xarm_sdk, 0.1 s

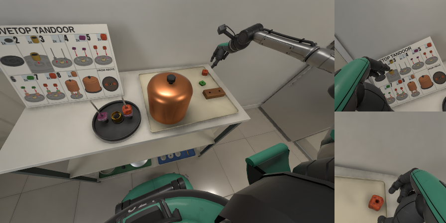R 609 -494 101, 11 21 -97, 88 -48 0, 31, tips 15 15 124, 15 78 125, 6 44 74, -10 40 66, -22 39 59. L 396 271 365, 34 -25 -91, -94 0 -35, 96, tips 15 12 123, 21 -106 124, 4 -106 125, -13 -107 122, -28 -104 102. Base. Camera 147 -28 443, 53 -24 -81, -34 -94 6
right.set_servo_cartesian([609.4, -494.0, 101.1, -179.9, -13.6, 61.4])
right.set_gripper_position(271)
right.move_thumb(14.8, 15.4, 124.3)
right.move_index(15.0, 78.2, 125.5)
right.move_middle(5.9, 43.9, 73.7)
right.move_ring(-9.8, 39.8, 65.9)
right.move_little(-21.5, 38.8, 59.4)
left.set_servo_cartesian([395.8, 271.2, 364.9, -158.9, -13.6, -95.1])
left.set_gripper_position(850)
left.move_thumb(15.1, 12.0, 123.1)
left.move_index(21.1, -105.7, 124.2)
left.move_middle(4.0, -106.2, 125.3)
left.move_ring(-12.5, -106.9, 121.6)
left.move_little(-28.1, -104.4, 102.2)
base.move(0.0, 0.0, 0.0)

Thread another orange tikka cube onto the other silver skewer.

right.set_servo_cartesian([612.7, -494.1, 96.7, -179.9, -13.6, 61.4])
right.set_gripper_position(275)
right.move_thumb(14.7, 15.5, 124.3)
right.move_index(15.0, 78.5, 125.4)
right.move_middle(5.8, 44.0, 73.8)
right.move_ring(-9.8, 39.8, 65.8)
right.move_little(-21.3, 38.7, 59.5)
left.set_servo_cartesian([395.8, 271.3, 364.9, -158.9, -13.6, -95.1])
base.move(-0.1, -0.1, 0.0)
